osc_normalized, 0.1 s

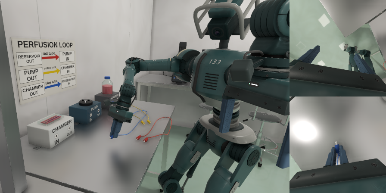R 498 -96 51, 34 17 -93, 45 -89 0, 12. L 380 446 294, 0 0 -100, 0 -100 0, 110. Base. Camera 684 646 454, -39 -88 -27, -92 39 5

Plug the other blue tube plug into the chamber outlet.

[0.055, -0.033, 0.010, -0.004, -0.003, -0.110, 0.99, 0.000, 0.000, 0.000, 0.000, 0.000, 0.000, -1.00, 0.000, 0.000, 0.000]
